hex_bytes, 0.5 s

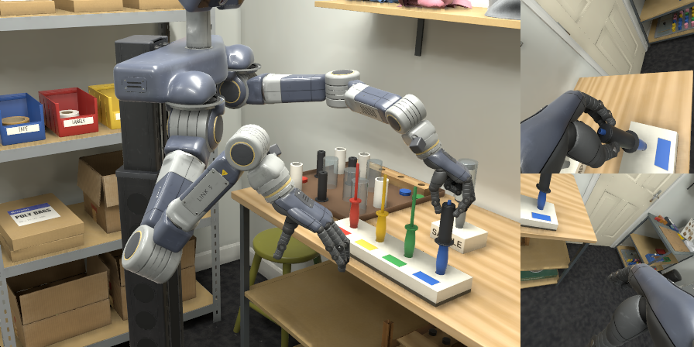R 95 515 977, 0 100 0, 98 0 -19, 96, tips 15 -12 123, 21 106 124, 4 106 125, -13 107 122, -28 104 102. L 425 526 1229, -1 100 0, -97 -1 23, 23, tips 14 -27 124, 24 -64 125, 6 -67 125, -10 -43 56, -22 -42 51. Base. Camera 731, 0 34 94, 100 -1 0

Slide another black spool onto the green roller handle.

8008008008008008000008008008008008008008008008008008008008008008007C682E5E280080080088680A87A8017FF7668007FF77E800802822861806818852800800800
